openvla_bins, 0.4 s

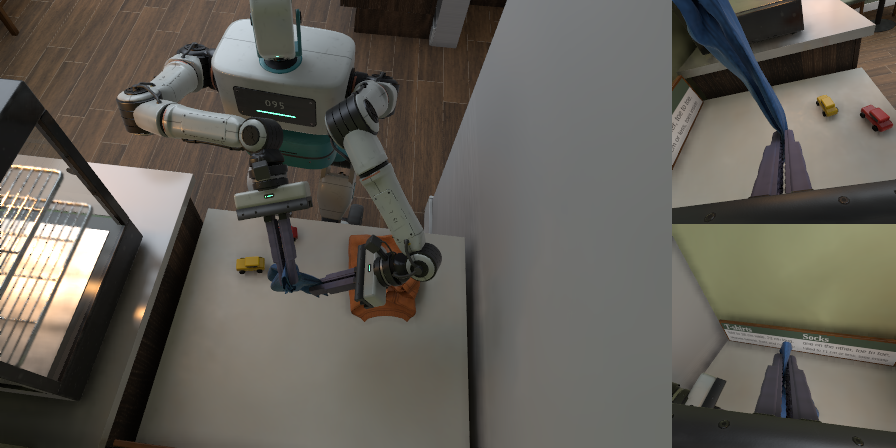R -86 97 807, 18 98 9, -98 16 15, 6. L -44 142 990, -83 26 50, 9 -81 57, 4. Base. Camera 1829, 1 -50 -87

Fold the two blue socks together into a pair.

128 129 130 128 130 127 6 128 128 128 86 142 153 0 128 128 128
